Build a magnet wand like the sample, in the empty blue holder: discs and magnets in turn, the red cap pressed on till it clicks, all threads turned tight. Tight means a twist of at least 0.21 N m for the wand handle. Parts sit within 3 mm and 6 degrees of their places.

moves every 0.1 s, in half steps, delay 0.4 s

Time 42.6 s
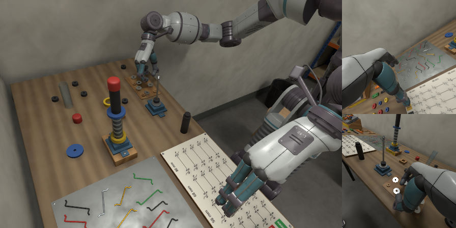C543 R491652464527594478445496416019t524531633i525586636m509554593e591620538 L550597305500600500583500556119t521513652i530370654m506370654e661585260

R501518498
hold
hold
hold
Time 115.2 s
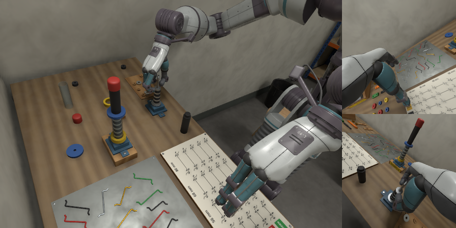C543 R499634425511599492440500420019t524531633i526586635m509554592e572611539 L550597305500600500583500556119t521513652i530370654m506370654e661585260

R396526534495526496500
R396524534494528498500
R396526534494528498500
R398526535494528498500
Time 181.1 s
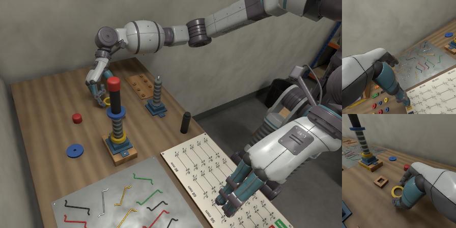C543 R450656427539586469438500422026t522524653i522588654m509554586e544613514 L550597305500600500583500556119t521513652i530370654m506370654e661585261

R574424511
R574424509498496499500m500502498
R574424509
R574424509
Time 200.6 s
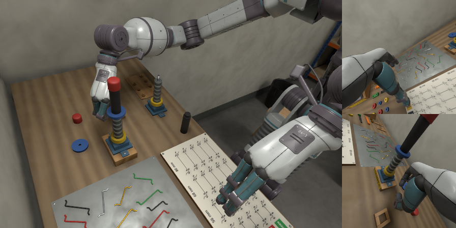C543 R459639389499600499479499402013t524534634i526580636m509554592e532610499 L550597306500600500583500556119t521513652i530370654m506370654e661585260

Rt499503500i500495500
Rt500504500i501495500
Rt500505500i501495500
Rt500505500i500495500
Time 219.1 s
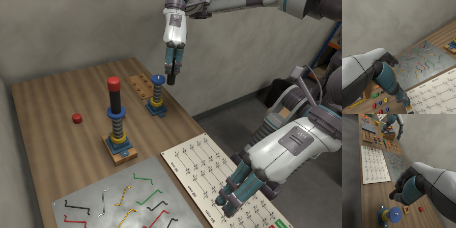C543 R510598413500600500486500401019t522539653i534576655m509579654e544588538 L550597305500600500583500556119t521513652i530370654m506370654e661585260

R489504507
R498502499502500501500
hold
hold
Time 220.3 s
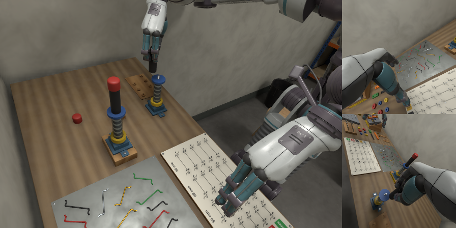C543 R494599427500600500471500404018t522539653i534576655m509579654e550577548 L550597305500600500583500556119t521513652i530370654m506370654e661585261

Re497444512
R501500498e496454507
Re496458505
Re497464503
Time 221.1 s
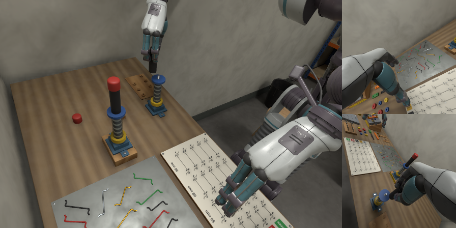C543 R494599427500600500471500404018t522539653i534576655m509579654e548551554 L550597305500600500583500556119t521513652i530370654m506370654e661585260

hold
Re498490499
hold
hold
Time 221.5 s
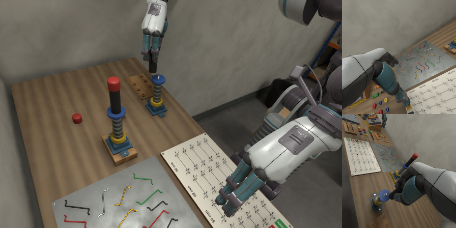C543 R494599427500600500471500404018t522539653i534576655m509579654e547546555 L550597305500600500583500556119t521513652i530370654m506370654e661585260

hold
hold
R500500500498500499500
hold
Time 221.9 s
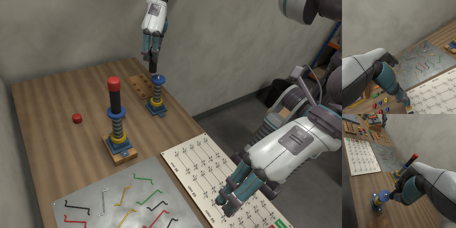C543 R494599427500600500471500404018t522539653i534576655m509579654e547543555 L550597305500600500583500556119t521513652i530370654m506370654e661585261

hold
hold
hold
hold
hold
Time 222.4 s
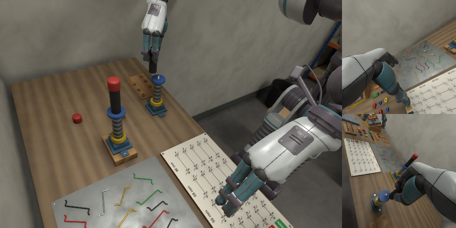C543 R494599427500600499471499404018t522539653i534576655m509579654e548544555 L550597305500600500583500556119t521513652i530370654m506370654e661585261

hold
R516502496
R531506493
R531510493
R523510494
R511512497
R502512499
R500514500
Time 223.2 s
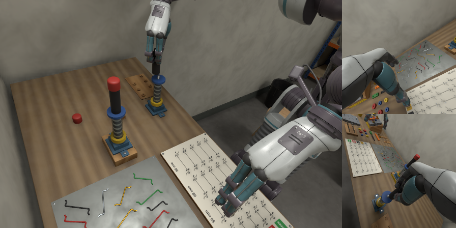C543 R497599426500600499471500404018t522539653i534576655m509579654e548545555 L550597305500600500583500556119t521513652i530370654m506370654e661585261

R500514500t502522493i498488496
R500510500
hold
hold
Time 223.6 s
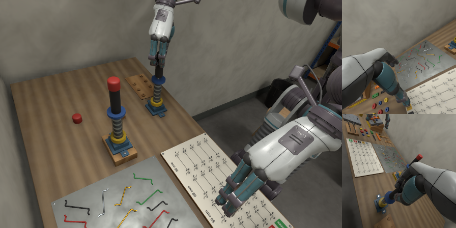C543 R500602425500600500471500404018t522539653i534576655m509579654e549545556 L550597305500600500583500556119t521513652i530370654m506370654e661585261

hold
R498500501500496500500t501511497i499494498m500494498
R495500503500488500500t501500500i500499500m500499500
R498500501502464501500t500499500i500501500m500501500
R498500499502440501500
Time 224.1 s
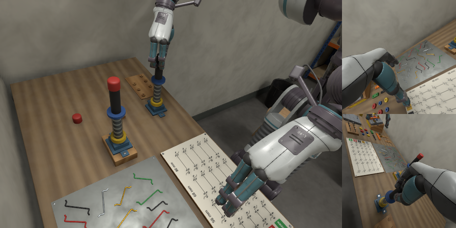C543 R500604425500600499471499404018t522539653i534576654m509578654e549545556 L550597305500600500583500556119t521513652i530370654m506370654e661585261

R498502499500428500500t499500500i500501500m500502500
R498500499501424498500i500501500e447416453
R498500499502420499500t499496500i500505500m500505500
R499500498502414499500t499492499i499511499m500508500e431412421
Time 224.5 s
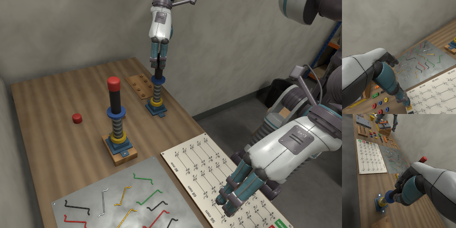C543 R500604426499600500489500401022t523536654i534577655m509579654e547544555 L550597305500600500583500556119t521513652i530370654m506370654e661585261

R499500498501404498500t499493499m500506500
R501502496501396498500t500497500i500504500m500502500
R499500496502390501500
R501500496502388501500
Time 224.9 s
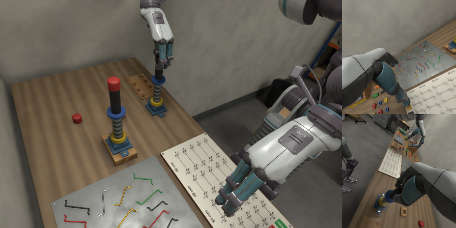C543 R500604426499600500544500410029t522534654i534581655m509583654e537528546 L550597305500600500583500556119t521513652i530370654m506370654e661585260

R501500498502388499500
R502500499504388499500
R502500499504388501500
R501500498504388501500
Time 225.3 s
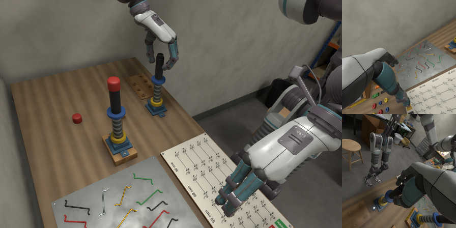C543 R500604426499600499589500455039t521529653i534588654m509587654e521513527 L550597305500600500583500556119t521513652i530370654m506370654e661585261

R500500500504388501500
R500500500502400501500
R502500501502442501500
R502500501501480502500
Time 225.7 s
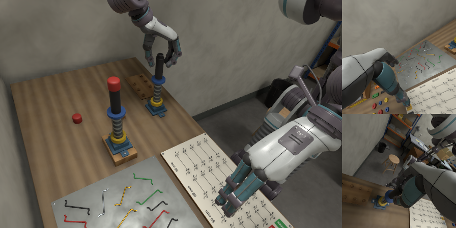C543 R500604426500600498594501534038t521529653i534587654m509587654e511505506 L550597305500600500583500556119t521513652i530370654m506370654e661585261

hold
hold
hold
hold
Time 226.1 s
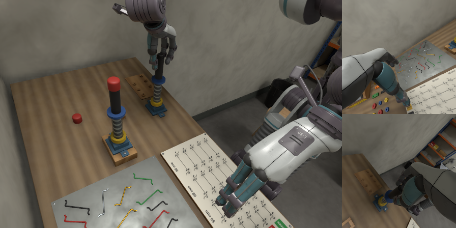C543 R500604426501600499554500584038t522529653i534587654m509587654e509501496 L550597305500600500583500556119t521513652i530370654m506370654e661585261

hold
hold
R502500501t500502500
R504500499500502500500t500506500i500496500m500496500
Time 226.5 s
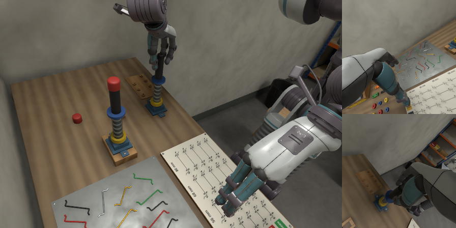C543 R500604426500600499553501585038t522529653i534587654m509587654e509500496 L550597305500600500583500556119t521513652i530370654m506370654e661585261

Rt500506500i500493500m500493500
R501500498500502500500t500505500m501495500
R500500500500506500500t500504500i500495500m501495500
R500500500500510500500t500500499i500501500m501500500
R500500500500520500500t500506498i500498499m500498499
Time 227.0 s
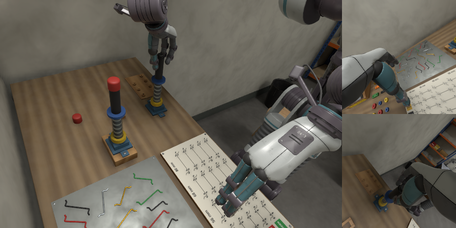C543 R500604426500600500554500584035t522531653i534586654m509586654e509500496 L550597305500600500583500556119t521513652i530370654m506370654e661585261

R500500500500532500500t501512497i499495499m499496498
R499500502500562500500t501515496i499492498m499494497
R498500501500592500500
R497500503499608498500t503513497i499490498m500495499
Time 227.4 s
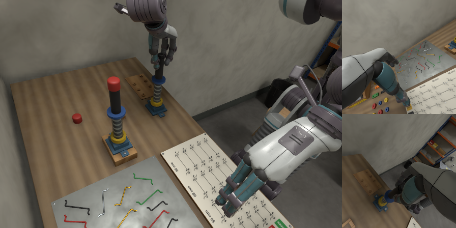C543 R500604425500600500557501582025t522535653i534581655m510580654e509500496 L550597305500600500583500556119t521513652i530370654m506370654e661585261

R497500503499610498500
R499500504498610499500
R499500502498610499500i498491497
R499500502498610499500e558556615
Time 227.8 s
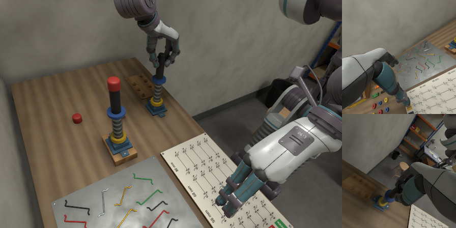C543 R500604425499600500586501551019t520540652i534581654m509577653e510503501 L550597305500600500583500556119t521513652i530370654m506370654e661585261

R499500502498608499500
R499500502498604501500
R499500502498598501500
R501500502496590501500
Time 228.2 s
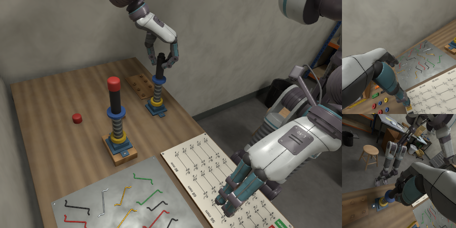C543 R500604426500600501597500474019t520539653i534580655m509576653e517509519 L550597305500600500583500556119t521513652i530370654m506370654e661585261

R502500501496584501500
R501500498498580501500e564588559
R501500498498576501500
R500500500499574502500t504514496
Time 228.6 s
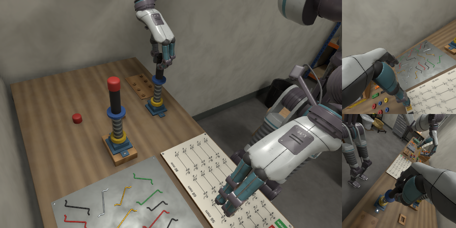C543 R500604426500600501553501415019t520539653i534580654m509576653e531522541 L550597305500600500583500556119t521513652i530370654m506370654e660586260

R502500501499570502500e537552523
R501498498498546501500
R501498498498518501500
R500498500499504502500t504512497m500498499
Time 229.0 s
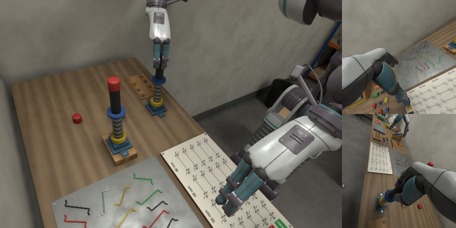C543 R500604426501600500497500400019t520539653i534580654m509576653e544539553 L550597305500600500583500556119t521513652i530370654m506370654e661585260

Rt504509498i499493498m500499500
hold
Rt503509498
hold
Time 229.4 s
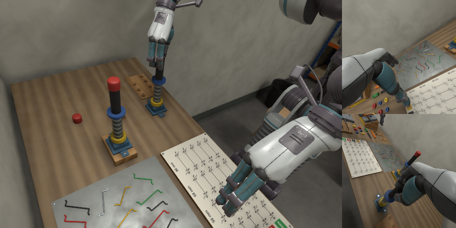C543 R500604426501600499464500407019t521539653i534580654m509576653e549546556 L550597305500600500583500556119t521513652i530370654m506370654e661585261

R501500498500498500500t502505499i499496499
R500500500500494500500t500501500i500499500m500499500
R500500500500480500500t500499500i500501500m500501500
R500500500500454500500
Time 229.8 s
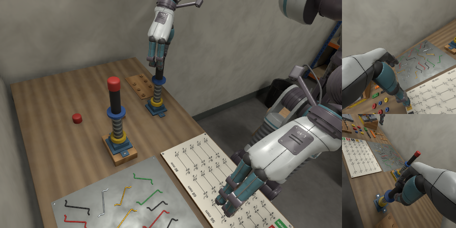C543 R500604426500600500463499407020t521539653i534581654m509577654e550546556 L550597305500600500583500556119t521513652i530370654m506370654e661585261

R500500500500436500500t500499500i500501500m500502500
R498500499500428500500i500501500m500502500
R499500498501424498500t500496500i500505500m500506500e445418454
R501500498502420499500t500491500i500506500m500510500
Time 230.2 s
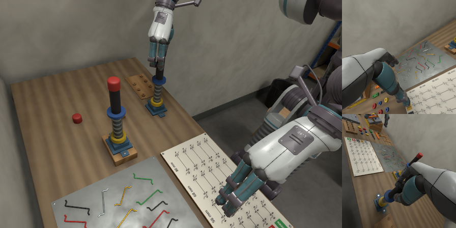C543 R500604426500600500474499404022t521537653i534582655m509577654e549545556 L550597305500600500583500556119t521513652i530370654m506370654e661585261

R501502498502416499500t500493500i500504500
R501498498501410498500i499500500m500504501e429414415 Le502498501
R502502499501402498500m500500501
R502502499502394499500
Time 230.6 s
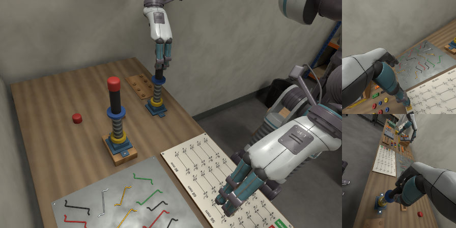C543 R500604426499600499519499402026t521535653i534584655m509580654e541533550 L550597305500600500583500556119t521513652i530370654m506370654e661585261

R501502498502388499500
R501500496502384499500
R503502497504384501500
R502500499504384501500
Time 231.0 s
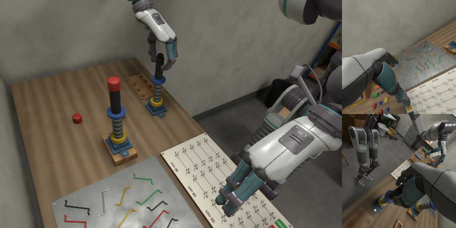C543 R500604426499600499581500441038t521529653i533587655m509588655e526516534 L550597305500600500583500556119t521513652i530370654m506370654e661585261

R502500501504384501500
R502500501504384501500
R502500501503396503500
R502500501501436502500
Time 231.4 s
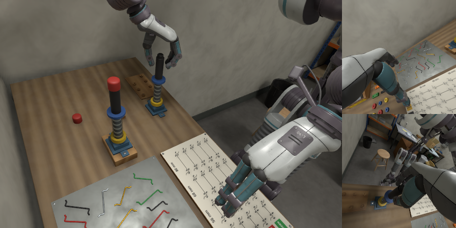C543 R500604425500600498598500520038t521529653i533587655m509587655e514506511 L550597305500600500583500556119t521513652i530370654m506370654e661585261

hold
R499500502502496501500
hold
hold
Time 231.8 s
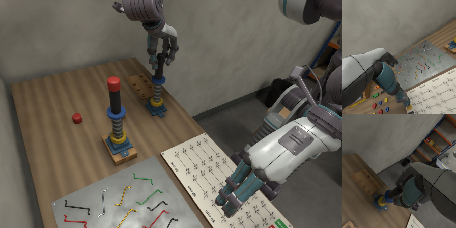C543 R501604425501600499557501582038t521529653i533587655m509587655e509500497 L550597305500600500583500556119t521513652i530370654m506370654e661585261

hold
hold
hold
Ri500499500m500499500
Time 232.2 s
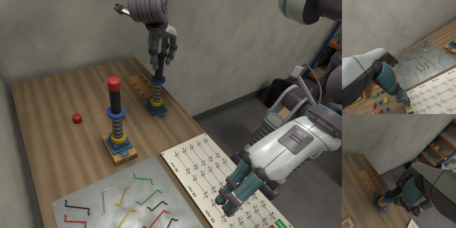C543 R500604425500600499553500585038t521529653i533587655m509587655e509499495 L550597305500600500583500556119t521513652i530370654m506370654e661585261

R499502502t500504500i500496500m500496500
R499502502500502500500t500507500i500495500m500495500
Rt500505500i500495500m500495500
R500498500500504500500t500504500i500494500m500495500
R500498500500506500500t500504500m500495500
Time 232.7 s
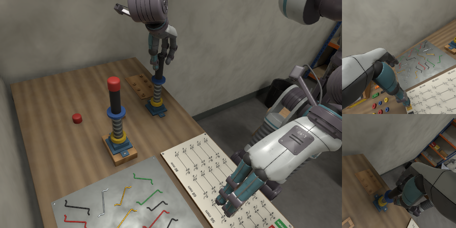C543 R501604425500600500553500585038t521529653i533586655m509587655e509499495 L550597305500600500583500556119t521513652i530370654m506370654e661585261

R500500500500510500500t500501500
R500500500500518500500t500504499i500497499m500498499
R500500500500532500500t501510497i499495498m500497498
R500500500500564500500t502514496i499493497m500496497
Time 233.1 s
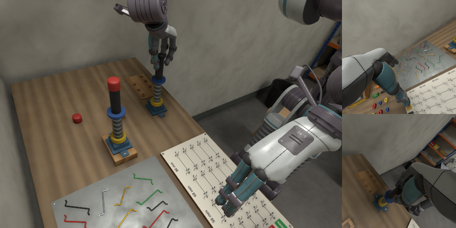C543 R500604426500600500555500584026t521534653i533580655m509581655e509500496 L550597305500600500583500556119t521513652i530370654m506370654e661585261

R498500501500592500500i499493498
R498500501498606499500t503514497i499491498m500494499
R499498502498610499500i499490498m499494499
R499498504498610499500t503514496
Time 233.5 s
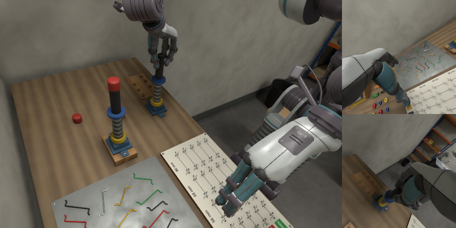C543 R501604425500600500566500575021t520536653i534578655m509577654e509500497 L550597305500600500583500556119t521513652i530370654m506370654e661585261

R499500502498610499500t503514496
R499500502498610499500t503511497i498493498m500497499
R499500502498608499500t503509498m500499499
R499500502496604499500t503508498i498494498e573572613
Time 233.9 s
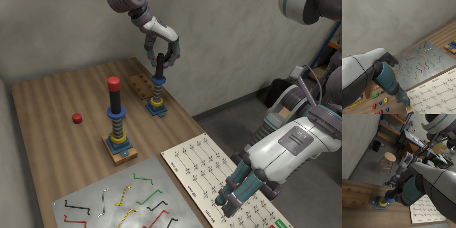C543 R500604425499600500599501513019t520537653i534578655m509576654e513505509 L550597305500600500583500556119t521513652i530370654m506370654e661585261

R499498502496598501500t503507498
R499498502498592501500t503508498i499493498
R500498500498584501500t503510498i499492498
R501498498498578501500t503513497i498491497m500497499
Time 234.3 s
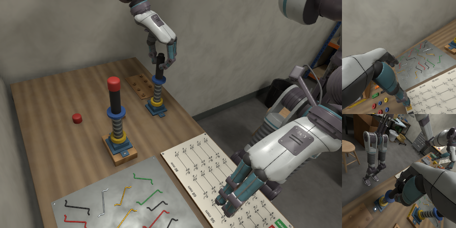C543 R500604426500600501579501439019t520537653i534578655m508575653e524513530 L550597305500600500583500556119t521513652i530370654m506370654e661585261

R501498498498576501500
R501498498499576502500
R500498500499572502500t503511497e537556523
R501498498499546504500
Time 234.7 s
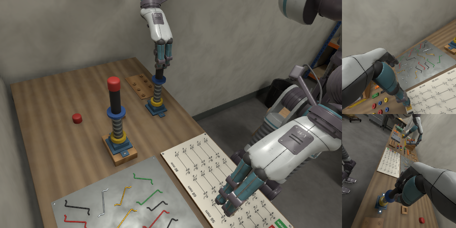C543 R500604426501600501531501405019t521537653i534578655m508575653e539530548 L550597306500600500583500556119t521513652i530370654m506370654e661585261

hold
Rt503509498i499492498m501499500
Rt503508498i499493498m501500500
Rt502506499i499495499
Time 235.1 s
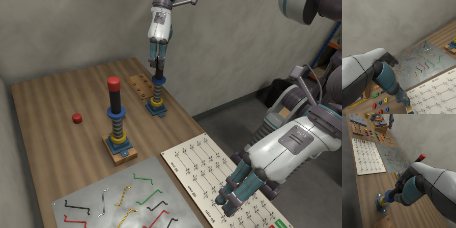C543 R500604426501600500471501404019t521538653i534578655m508575653e548545555 L550597305500600500583500556119t521513652i530370654m506370654e661585261

R502498501500496500500t500502500i499498500m500499500
R502498501500488500500t499500500i499500500m499500500
R500500500500466500500t500499500
R498500499500442500500i500501499m500501499
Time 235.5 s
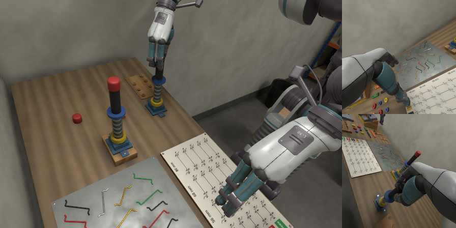C543 R500604426500600500464500407019t521537653i534579655m509575654e549546556 L550597305500600500583500556119t521513652i530370654m506370654e661585261

R498500499500428500500t500499499m500502499
R500500500501424498500t500498500i500503500m500504500
R500500500501422498500t500493500i500506500m500510501
R501500498501420498500t500494500i500506500
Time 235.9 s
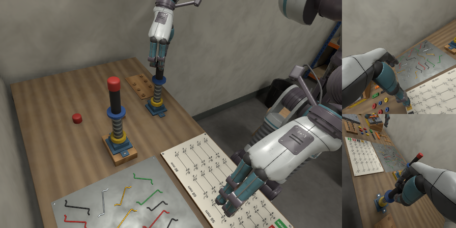C543 R500604426500600500475500403022t521536653i533580655m508576654e548545555 L550597305500600500583500556119t521513652i530370654m506370654e661585261

R502502499502412499500m501506501e430410419 Le500498500
R502502499502404499500
R501502498502396499500
R501500496502390499500
